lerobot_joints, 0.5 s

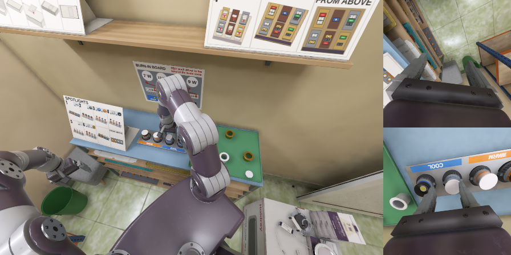R joints 13 32 32 90 0 26 40, 444 -273 92, 0 0 -100, 80 60 0, 55. L joints 5 46 14 78 0 42 -5, 536 229 129, 0 0 -100, 0 100 0, 94. Torso joints 748. Base. Head -42 53. Camera -1 -50 816, 45 -41 -80, -67 -74 0
{"right_j1.pos": 12.5, "right_j2.pos": 32.1, "right_j3.pos": 31.7, "right_j4.pos": 90.2, "right_j5.pos": 0.5, "right_j6.pos": 26.2, "right_j7.pos": 40.2, "right_grip.pos": 59, "left_j1.pos": 4.8, "left_j2.pos": 45.7, "left_j3.pos": 14.3, "left_j4.pos": 77.8, "left_j5.pos": -0.1, "left_j6.pos": 42.2, "left_j7.pos": -4.8, "left_grip.pos": 100, "t1.pos": 747.8, "forward.pos": 0.0, "left.pos": 0.0, "turn_left.pos": 0.0, "pan.pos": -42.3, "tilt.pos": 52.8}

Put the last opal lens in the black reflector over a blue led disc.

{"right_j1.pos": 26.2, "right_j2.pos": 18.8, "right_j3.pos": 39.7, "right_j4.pos": 107.8, "right_j5.pos": 0.4, "right_j6.pos": 14.0, "right_j7.pos": 26.5, "right_grip.pos": 59, "left_j1.pos": 4.8, "left_j2.pos": 45.7, "left_j3.pos": 14.3, "left_j4.pos": 77.8, "left_j5.pos": -0.1, "left_j6.pos": 42.2, "left_j7.pos": -4.8, "left_grip.pos": 100, "t1.pos": 747.8, "forward.pos": 0.1, "left.pos": 0.0, "turn_left.pos": 0.0, "pan.pos": -42.1, "tilt.pos": 52.7}
